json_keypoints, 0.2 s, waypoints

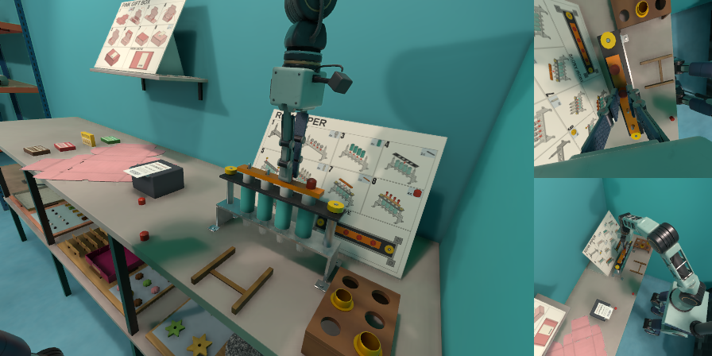R 494 -259 1002, 1 0 -100, -100 1 -1, 18. Base. Camera 89 -453 1165, 79 48 -39, 54 -83 8
{"arm": {"points": [492.5, -258.0, 1121.9, 512.8, -258.7, 1002.2, 475.2, -258.3, 1001.7]}, "base": [0.0, 0.0, 0.000]}

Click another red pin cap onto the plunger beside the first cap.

{"arm": {"points": [492.9, -258.2, 1111.9, 504.0, -258.6, 992.0, 484.0, -258.4, 991.8]}, "base": [0.1, -0.2, 0.001]}
